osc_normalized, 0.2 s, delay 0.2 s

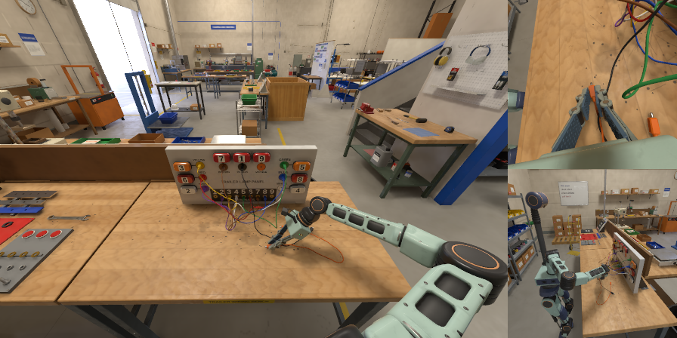R 444 50 33, -6 60 -79, 100 9 0, 13. Base. Head 0 34. Camera 9 135 728, 83 0 -56, 0 -100 0

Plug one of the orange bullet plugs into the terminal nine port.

[-0.005, 0.034, 0.005, -0.027, 0.011, -0.340, 1.00, 0.000, 0.000, 0.000, 0.000, 0.000]
